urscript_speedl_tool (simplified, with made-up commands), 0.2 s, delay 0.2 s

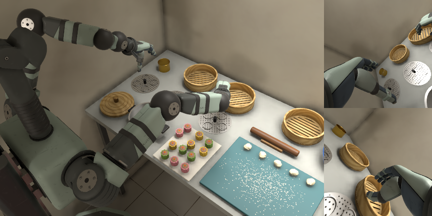R 179 924 961, 10 91 39, 23 -41 88, 38, tips 13 14 104, 18 64 105, 3 65 105, -10 65 102. L -117 759 1002, 8 99 12, -57 14 -81, 81, tips 13 10 103, 18 -89 104, 3 -89 105, -11 -90 102. Base. Camera 1022, -5 72 70, 100 7 0

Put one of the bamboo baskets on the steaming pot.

right: speedl(in_tool([0.008, 0.004, 0.000, 0.00, 0.00, 0.00]), a=5)
right: rq_move(137)
right: set_thumb([0.000, 0.000, 0.000])
right: set_index([0.000, 0.000, 0.000])
right: set_middle([0.000, 0.000, 0.000])
right: set_ring([0.000, 0.000, 0.000])
left: speedl(in_tool([-0.011, -0.001, 0.001, 0.00, 0.00, 0.00]), a=5)
left: rq_move(0)
left: set_thumb([0.000, 0.000, 0.000])
left: set_index([0.000, 0.000, 0.000])
left: set_middle([0.000, 0.000, 0.000])
left: set_ring([0.000, 0.000, 0.000])
set_base([0.008, -0.057, 0.18])
